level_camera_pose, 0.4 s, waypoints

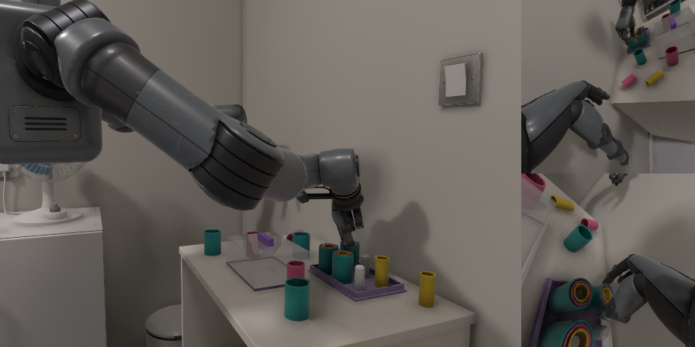R 206 254 902, 26 97 3, 13 -6 99, 24, tips 16 16 124, 25 68 126, 6 45 63, -13 42 57. L -4 169 1294, -1 100 0, -86 -1 51, 96, tips 17 13 122, 29 -106 123, 6 -107 125, -18 -107 121. Camera 319, 0 10 99, 100 -1 0
R552563476526597503513494599024t500500500i500500500m500500500r500500500 L499542573499600500414499551096t500500500i500500500m500500500r500500500

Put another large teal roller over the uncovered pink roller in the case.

R552564476526596503513494599026t500499500i500501500
